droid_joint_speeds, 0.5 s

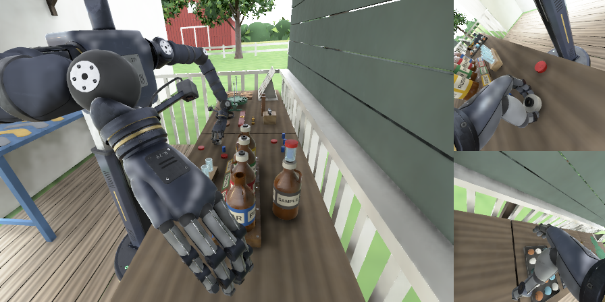R joints 91 65 -90 85 66 -62 44, 631 -440 347, 0 0 -100, 95 -30 0, 96, tips 15 -26 115, 21 120 115, 4 120 116, -13 121 113, -28 116 93. L joints 24 85 -86 92 140 -41 -133, 220 434 21, 0 1 -100, 6 100 1, 36, tips 15 -22 124, 24 -73 125, 6 -72 125, -10 -40 59, -21 -40 54. Torso joints 783. Base. Camera 753 -597 583, -37 80 -48, 92 39 -6

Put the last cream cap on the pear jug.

[0.00, 0.00, 0.00, 0.00, 0.00, 0.00, 0.00, 0.00, 0.000, 0.000, 0.000, 0.000, 0.000, 0.000, 0.000, 0.000, 0.000, 0.000, 0.000, 0.000, 0.000, 0.000, 0.000, 0.16, 0.26, 0.22, 0.67, -0.47, 0.13, 0.99, 0.79, 0.000, 0.000, 0.000, 0.000, 0.000, 0.000, 0.000, 0.000, 0.000, -0.002, -0.003, -0.004, -0.001, -0.002, -0.002, 0.000, 0.000, 0.000, 0.000]
